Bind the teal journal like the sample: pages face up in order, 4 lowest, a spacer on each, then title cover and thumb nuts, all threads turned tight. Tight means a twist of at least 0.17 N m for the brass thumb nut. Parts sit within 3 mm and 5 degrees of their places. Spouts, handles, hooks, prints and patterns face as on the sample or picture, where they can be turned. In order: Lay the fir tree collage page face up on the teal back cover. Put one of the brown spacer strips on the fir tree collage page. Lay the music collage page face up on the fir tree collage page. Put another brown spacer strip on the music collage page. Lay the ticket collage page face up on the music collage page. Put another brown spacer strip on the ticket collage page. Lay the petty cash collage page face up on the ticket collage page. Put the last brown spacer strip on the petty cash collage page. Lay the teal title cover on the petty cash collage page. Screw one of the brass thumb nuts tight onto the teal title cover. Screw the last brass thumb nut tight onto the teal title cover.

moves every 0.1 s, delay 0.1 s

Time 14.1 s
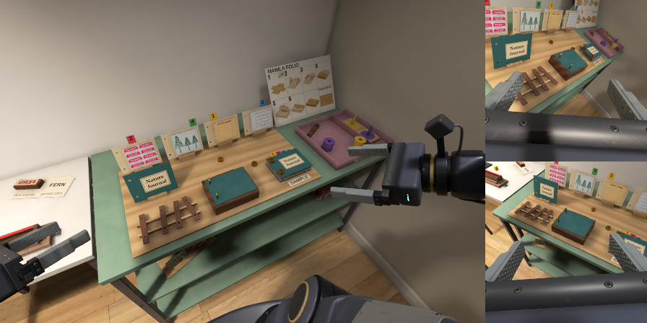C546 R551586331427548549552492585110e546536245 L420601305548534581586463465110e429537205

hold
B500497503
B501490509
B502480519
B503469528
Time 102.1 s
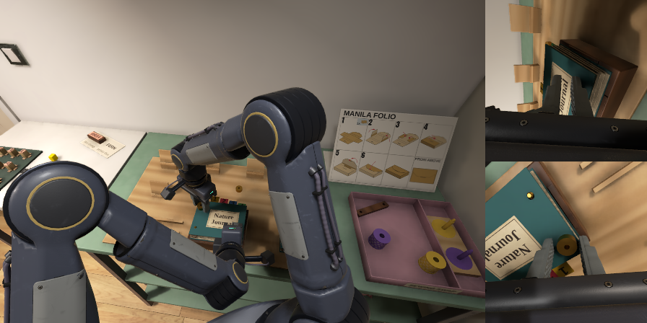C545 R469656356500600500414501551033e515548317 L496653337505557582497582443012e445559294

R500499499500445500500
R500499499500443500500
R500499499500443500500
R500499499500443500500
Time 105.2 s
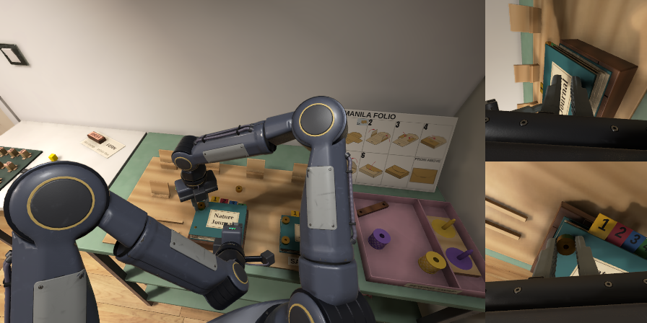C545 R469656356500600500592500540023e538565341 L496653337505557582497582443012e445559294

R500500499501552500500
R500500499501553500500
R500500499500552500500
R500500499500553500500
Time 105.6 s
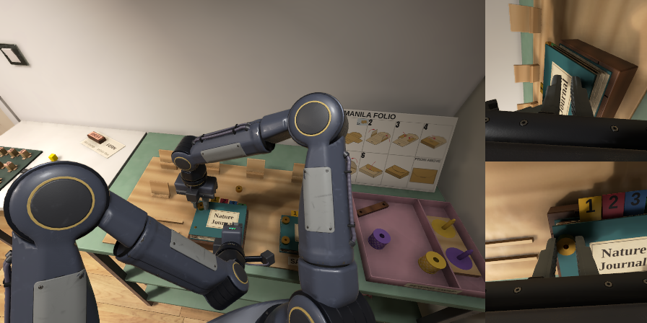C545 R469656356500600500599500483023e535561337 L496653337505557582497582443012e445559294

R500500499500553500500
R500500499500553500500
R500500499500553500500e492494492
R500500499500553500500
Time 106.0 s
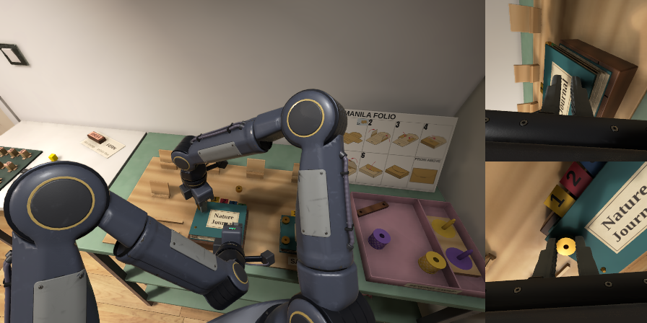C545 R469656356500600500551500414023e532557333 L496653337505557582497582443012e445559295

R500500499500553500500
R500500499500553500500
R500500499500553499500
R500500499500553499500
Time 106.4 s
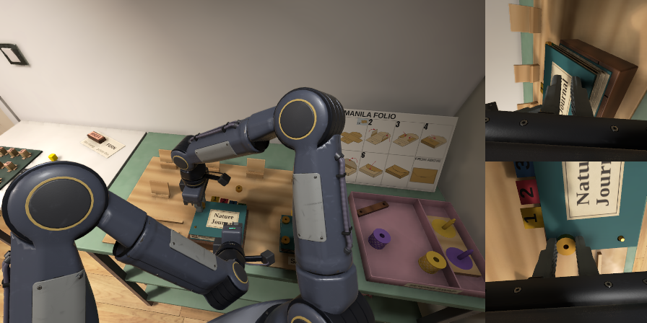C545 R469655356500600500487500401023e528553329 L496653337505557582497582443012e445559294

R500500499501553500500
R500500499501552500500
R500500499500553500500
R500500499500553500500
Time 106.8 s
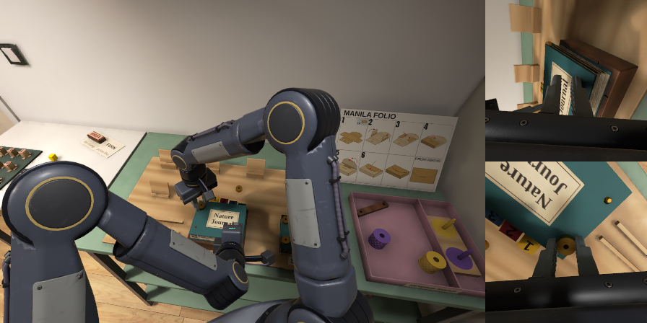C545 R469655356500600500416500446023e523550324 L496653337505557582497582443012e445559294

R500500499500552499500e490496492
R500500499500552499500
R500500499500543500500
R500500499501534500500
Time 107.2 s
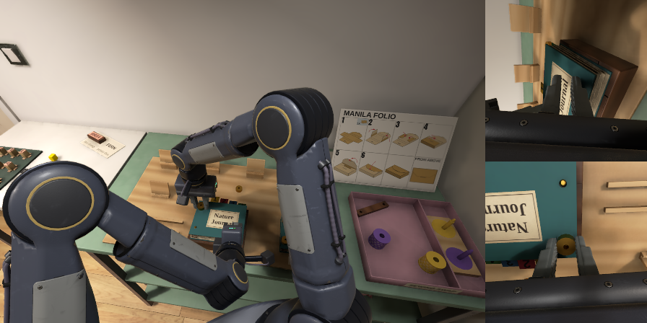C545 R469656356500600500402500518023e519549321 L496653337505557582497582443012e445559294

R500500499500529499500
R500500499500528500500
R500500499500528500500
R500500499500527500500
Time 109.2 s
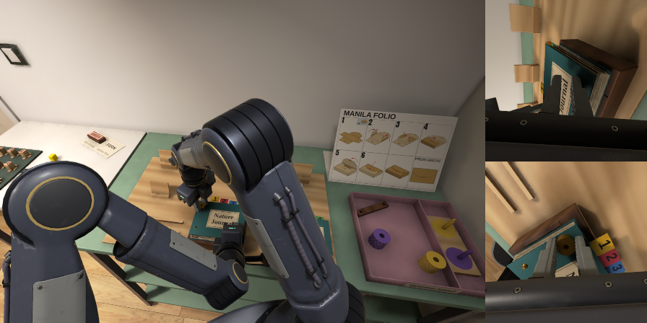C545 R469656356500600500561500579023e502547306 L496653337505557582497582443012e445559294

hold
R500500499500500500510
hold
hold
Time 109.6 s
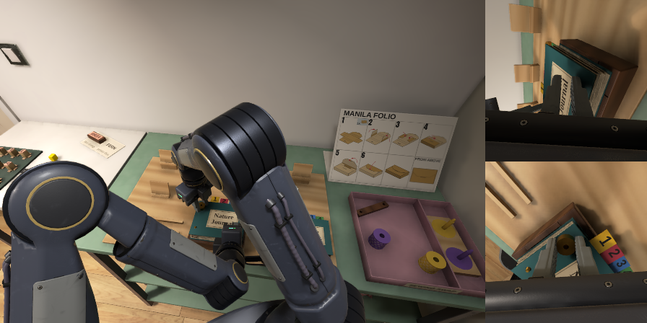C545 R469656356500600500566500575023e500547305 L496653337505557582497582443012e445559294

hold
R500499499500496500500
R501499499500479500500
R501499500500460500500
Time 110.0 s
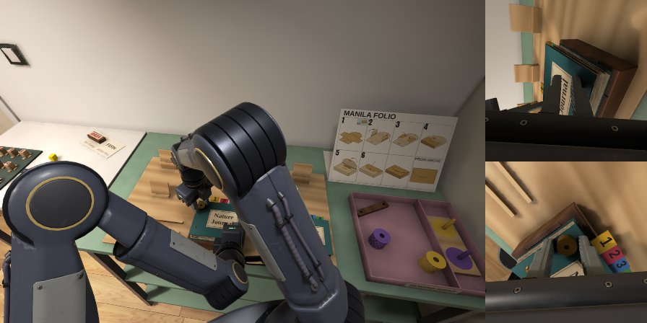C545 R469656356500600500561500579033e501547305 L496653337505557582497582443012e445559294

R501500500500449500500
R500499500500448500500
R500499499500447500500
R500499499500448500500
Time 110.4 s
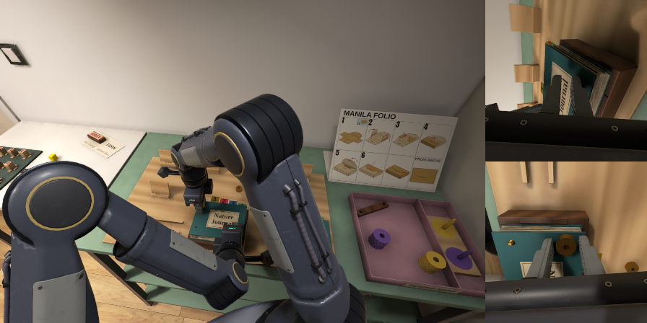C545 R469656356501600500504500600033e506547310 L496653337505557582497582443012e445559294

R500500499500447500500
R500500499500448500500
R500499499499447500500
R501499499499447500500
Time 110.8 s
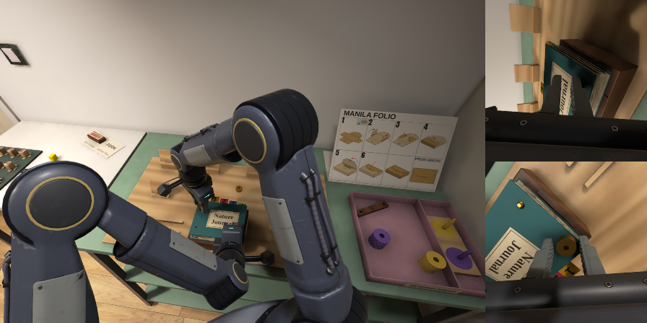C545 R469656356501600500434500575033e512547314 L496653337505557582497582443012e445559294

R500499500500449500500
R500499499500448500500
R500499499500448500500
R501500499500448500500
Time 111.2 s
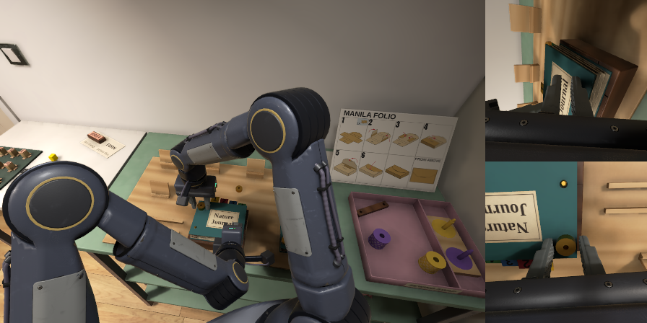C545 R469656356501600500400501499033e518548319 L496653337505557582497582443012e445559294

R500500499500448500500
R500500499499447500500
R500499500499447500500
R500499499500447500500
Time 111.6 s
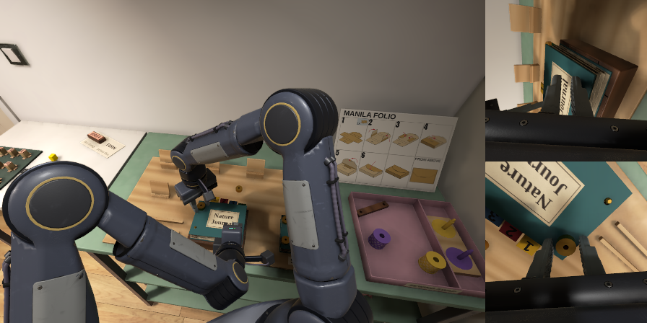C545 R469656356500600500429500430033e522550324 L496653337505557582497582443012e445559294

R500499499500448500500
R500500499500448500500
R500500499500448500500
R500499499500451500500e511509512
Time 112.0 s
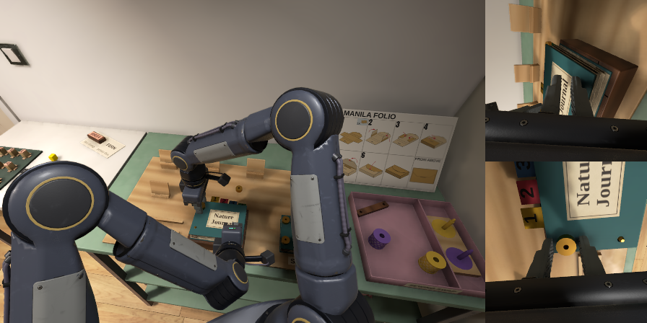C545 R469656356500600500497500400033e527553328 L496653337505557582497582443012e445559294

R500499499500469500500
R500500500500488500500
R500500499
R500499499500500500478
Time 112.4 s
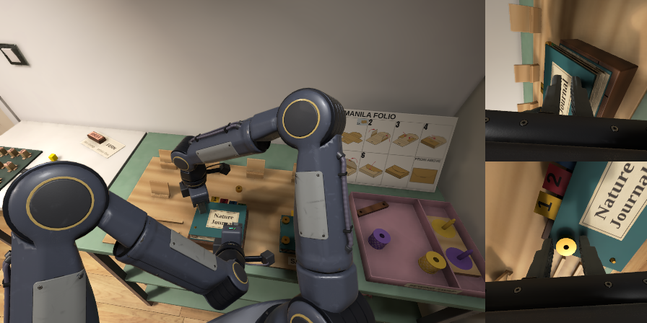C545 R469656356500600500534500406033e530555331 L496653337505557582497582443012e445559294

hold
hold
hold
R500500499
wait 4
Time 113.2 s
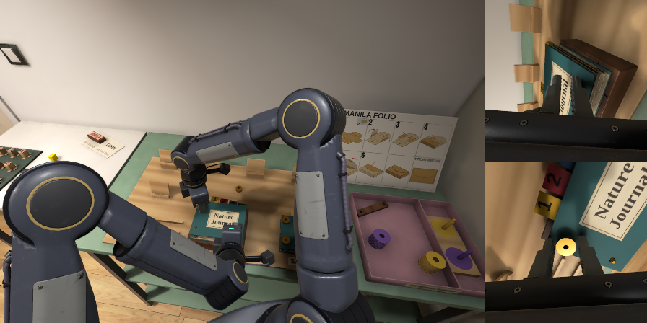C545 R469656356500600500534500406030e530555331 L496653337505557582497582443012e445559294

hold
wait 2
R500499499500511500500
R500499499500522500500
R500499499500528500500
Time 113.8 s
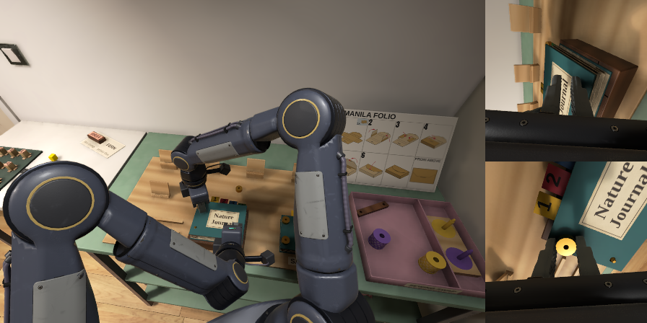C545 R469656356500600500529500404024e530555331 L496653337505557582497582443012e445559294

R500499499500527500500
R500500499500526500500
R500499499500527500500
R500499499500528500500
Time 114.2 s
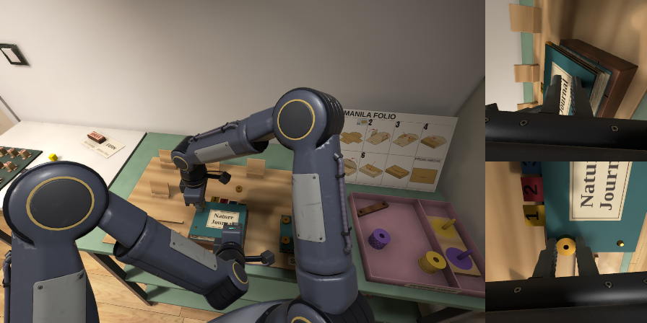C545 R469656356500600500495500400023e528553329 L496653337505557582497582443012e445559294

R500499499500526500500
R500499499500520500500
R500499499500513500500
R500499499500510500500
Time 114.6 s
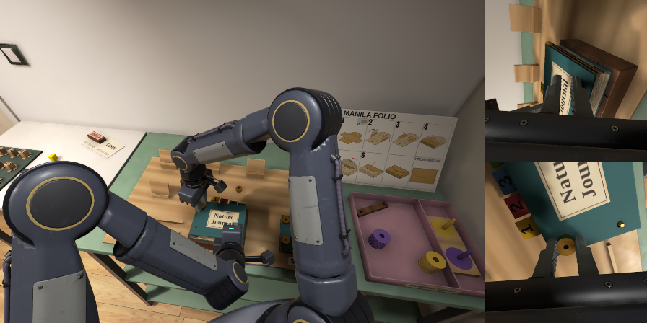C545 R469656356500600500457500410023e526552327 L496653337505557582497582443012e445559294

R500499499500510500500
R500499499500509500500
R500499499500510500500
R500499498500517500500
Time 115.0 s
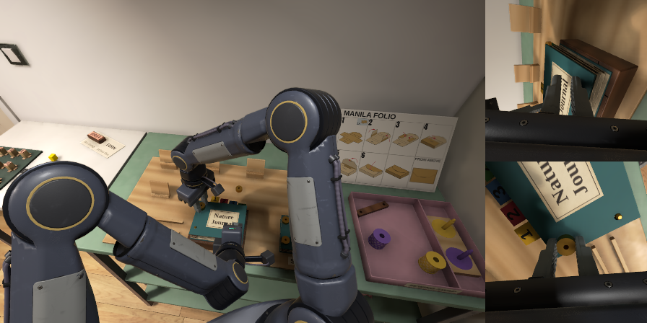C545 R469656356500600500445500417023e525551326 L496653337505557582497582443012e445559294

R500500498500523500500
R500500498500527500500
R500499498500527500500
R500499498500528499500
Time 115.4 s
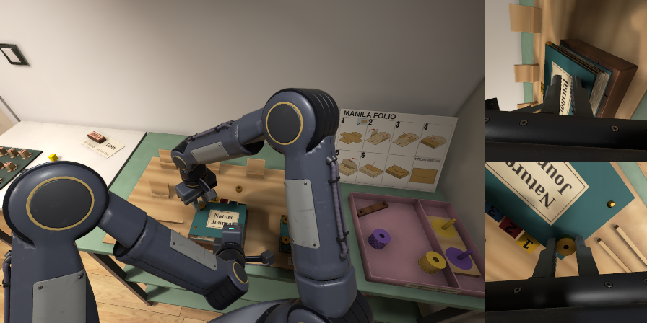C545 R469656356500600500423500436023e523550324 L496653337505557582497582443012e445559294

R500500498500526499500
R500500499500520500500
R500499499500514500500
R500499499500510500500
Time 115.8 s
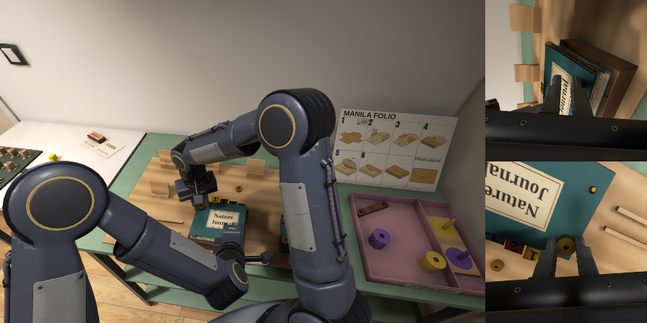C545 R469656356500600500406500467023e521549322 L496653337505557582497582443012e445559294

R500499499500510500500
R500499499500510500500
R500499499500511500500
R500500499500516500500
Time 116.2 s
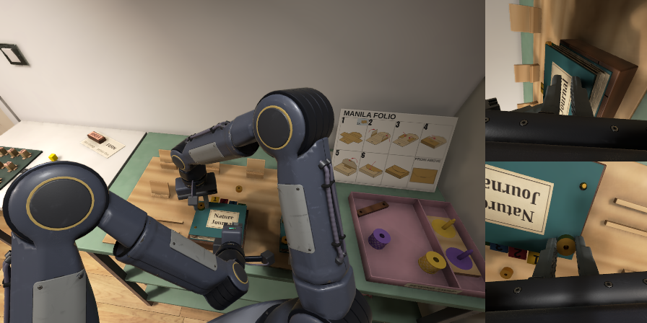C545 R469656356500600500402500480023e520549321 L496653337505557582497582443012e445559294

R500500499500523500500
R499499499501527500500
R499499499501528500500
R499500499500527500500
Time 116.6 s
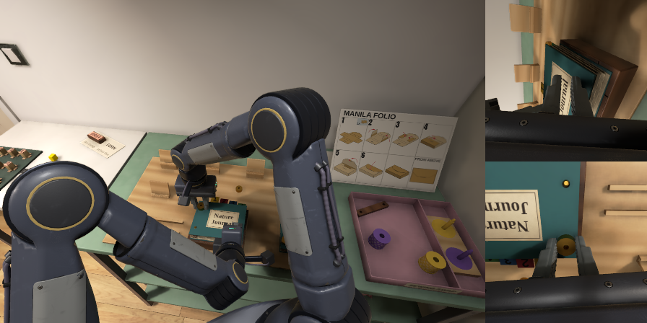C545 R469656356500600500400500510023e518548319 L496653337505557582497582443012e445559294

R500499499500526500500
R500499499500520500500
R500500499500494500500 L500499499500500500500
hold
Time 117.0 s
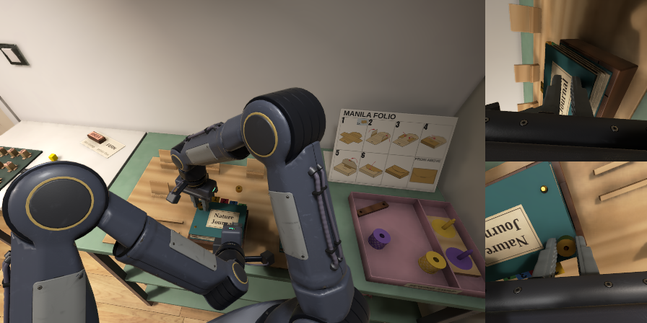C545 R469656356500600500409500542024e515548317 L496653337505557582497582443012e445559294

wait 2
L500501499
L500502499
L500503499
R500499499500504500500 L500504499
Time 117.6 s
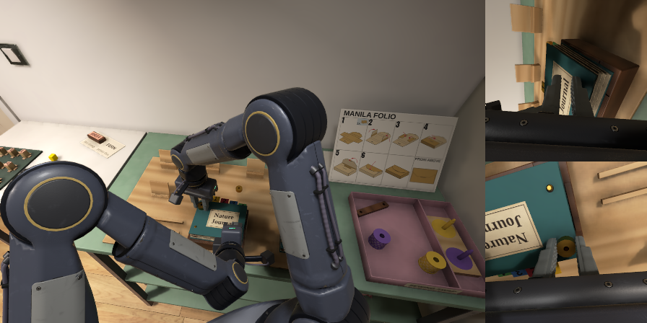C545 R469656356501600500405500531023e516548318 L496652337505557582497582444012e445559294

R499500499500513500500
R499500499500518500500
R499500499500514500500
hold
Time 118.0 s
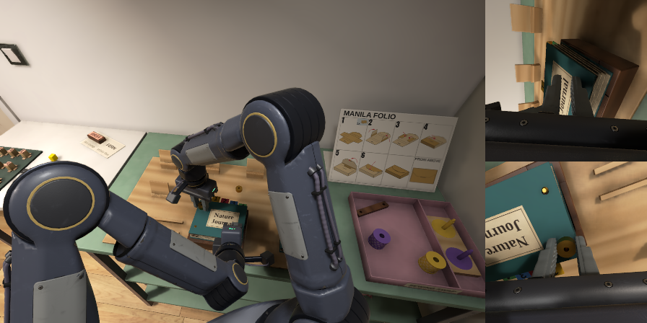C545 R469656356501600500408501540024e515548317 L496653337505556583497583444012e445559294

hold
R499500498500502500513
hold
hold
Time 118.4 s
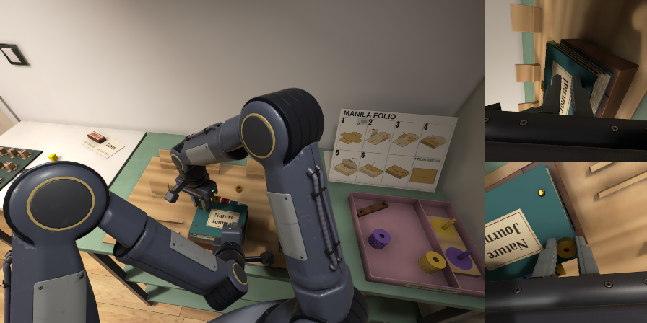C545 R469656356501600500411501546024e515548317 L496653337505556583497583444012e445559294

R500499499
R501497500
R500493500
R501489500500497500500
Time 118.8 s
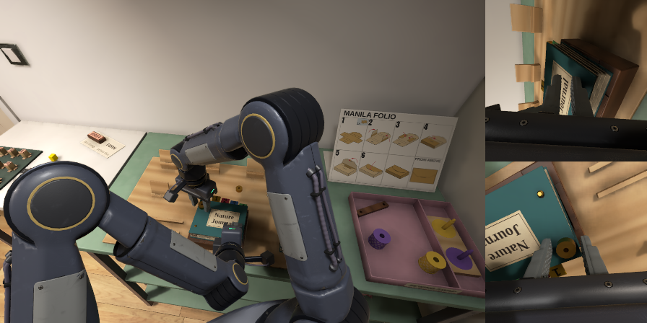C545 R469655356501600500412501547037e515547317 L496653337505556583497583444012e445559294

R503483501500492500500
R506483505500488500500
R512491511500484500500
R517500517500481500500
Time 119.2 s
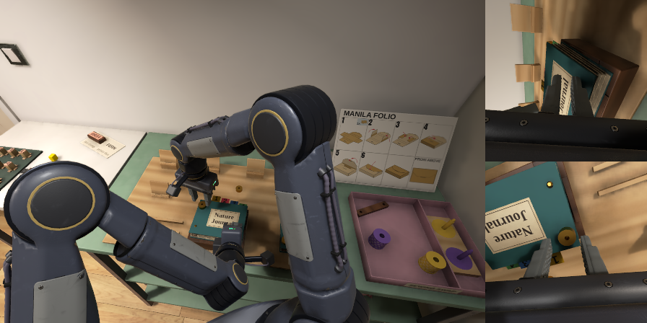C545 R470649358501600500406500535037e518546316 L496653337505556583497583444012e445559295

R520506520500481500500
R521509522500480500500
R522511522500480500500
R522510521500481500500 L500504499
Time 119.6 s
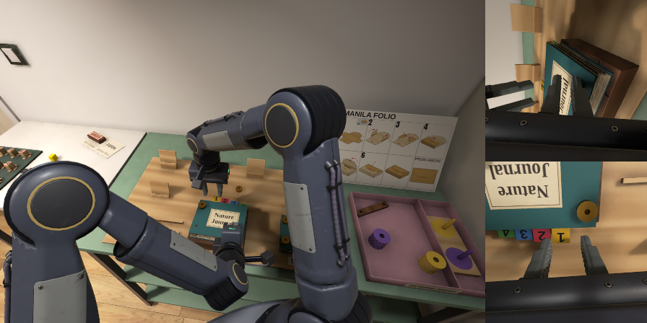C545 R479652367501600500400500507037e523548321 L496653337505556583497583444012e445559294

R522510522500481500500
R521510523500480500500
R521510522500480500500
R522510522500481500500
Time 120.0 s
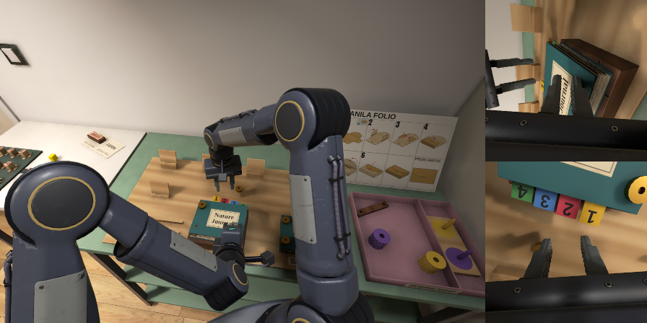C545 R488657376501600500402500479037e528552327 L496653337505556583497583444012e445559294

R522510521500481501500
R520511520500480501500
R516514516501481500500
R511518511501482500500
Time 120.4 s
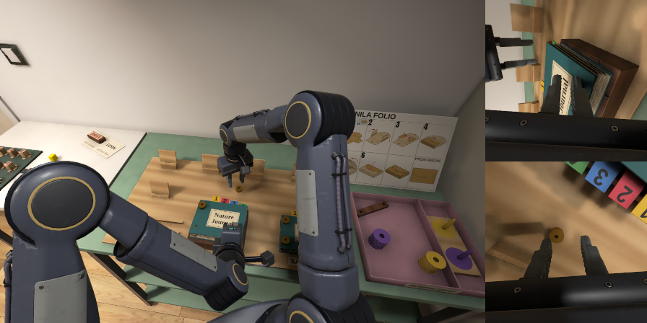C545 R496662385500600499412499452037e533557333 L496653337505556583497583444012e445559294

R506517506500486500500
R502513502500491500500
hold
R500501498
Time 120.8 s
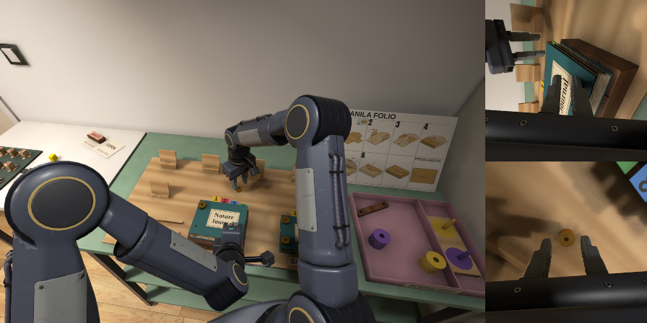C545 R499668388500600500422499437037e535561337 L496653337504556583497583444012e445559294

hold
hold
R499500500500497500500
R499502501500494499500
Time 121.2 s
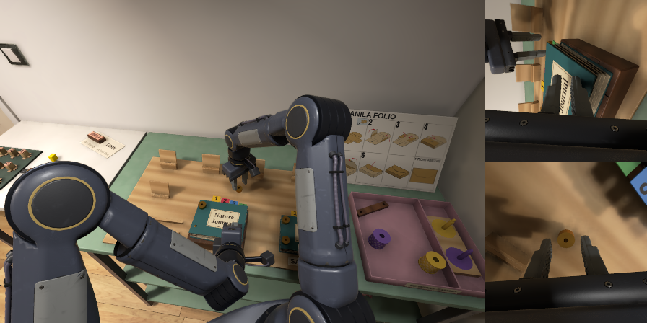C545 R499668388500600500422500437037e535561338 L496653337504556583497583444012e445559294

R499505501500492499500
R498508501500491500500 L500504499
R499510501500494500500
R500511500500497500500
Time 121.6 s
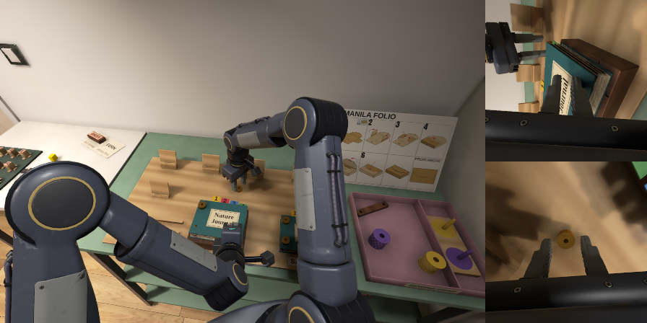C545 R498671389500600499430500428037e535563339 L496653337504556583497583444012e445559294

R500510499
R500507499
R500504499
hold
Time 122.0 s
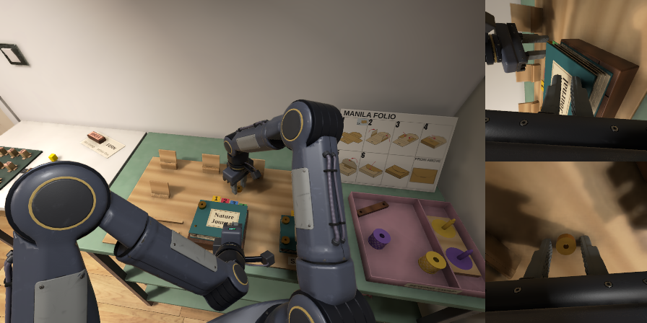C545 R498675389500600499431500427037e534566341 L496653337504556583497583444012e445559294

hold
R500499499500500500485
hold
hold
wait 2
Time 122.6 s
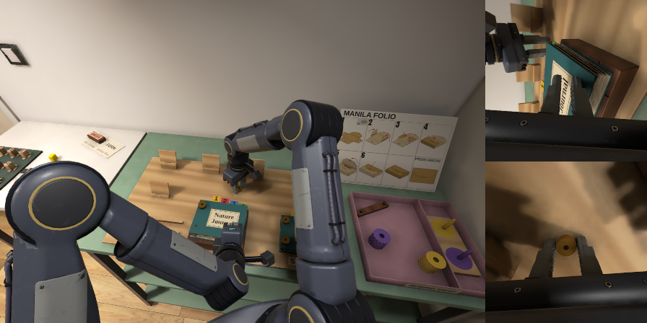C545 R498675389500600499431500427025e534566341 L496653337504556583497583444012e445559294

hold
R500499499501500500496
hold
hold
hold
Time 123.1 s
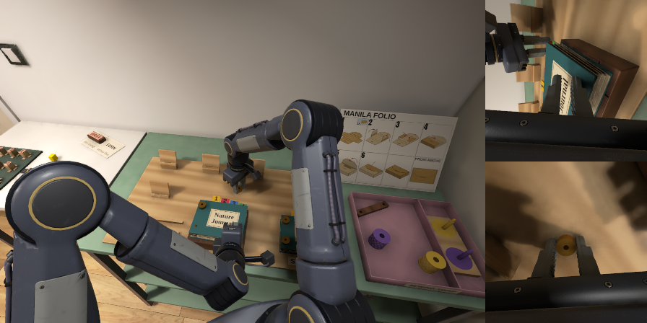C545 R498675389500600500431500427025e534566341 L496653337504556583497583444012e445559294

R500496500
R500490500500499500500
R499479499500495500500
R498469497500491500500
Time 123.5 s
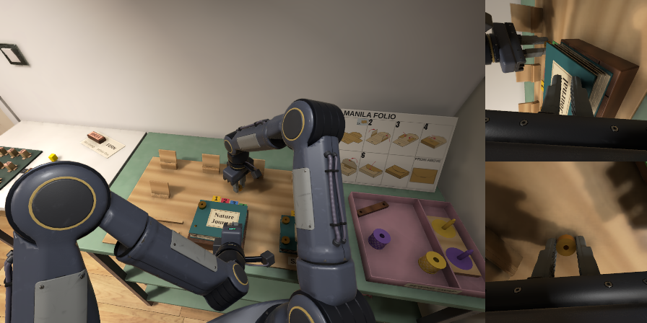C545 R498673389500600500432500426025e534565340 L496653337504556583497583444012e445559294

R495465492500486500500
R490466484500483500500
R483474473499481500500
R478482465499481500500
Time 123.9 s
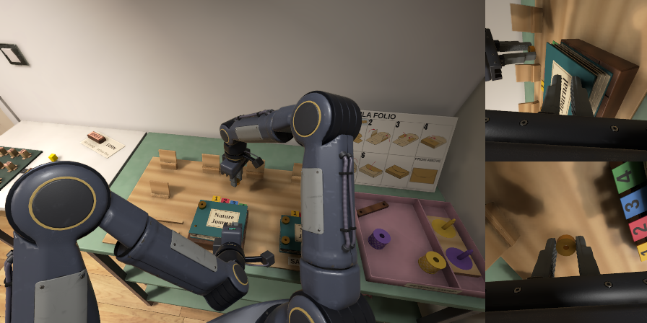C545 R495659384500600500449500414025e537558335 L496653337504556583497583444012e445559294

R475487461500482500500
R474487458500482500500
R474488458500482500500
R475488459500481500500
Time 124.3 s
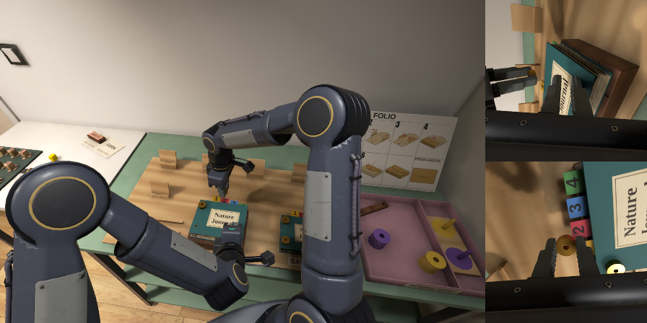C545 R485654368500600500474500403025e536552328 L496653337505556583497583444012e445559295

R475488460499481500500
R474487459499482500500
R475488460500482500500
R476489461500482500500
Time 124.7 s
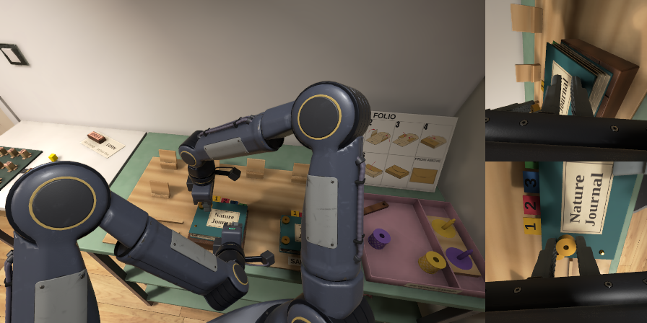C545 R474649351500600500501500400025e534548323 L496653337505556583497583444012e445559295

R480490468500486500500
R486493477499487500500
R492496488499475500500
R498498496499460500500e506507511
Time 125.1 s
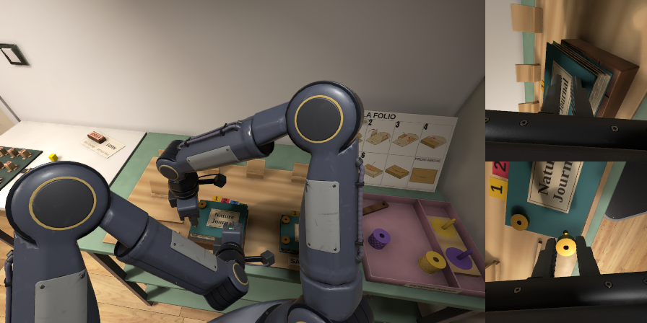C545 R467645339501600499525499403025e531546321 L496653337505556583497583444012e445559295

R500499499500452501500
R500500500500450501500
R500500499500452500500
R500499500500452500500
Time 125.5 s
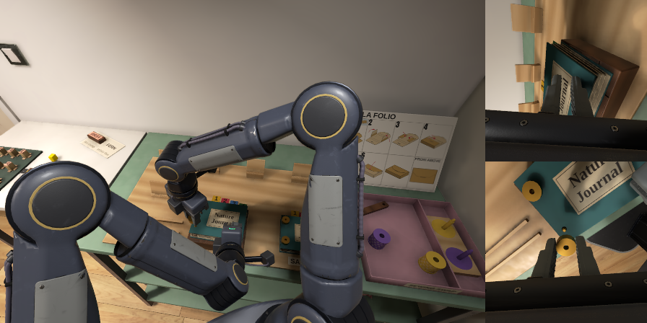C545 R466645339500600499581499441025e533549325 L496653337505556583497583444012e445559295

R500499500500451501500
R500500499500451501500
R500500499500450500500
R499499499500451500500
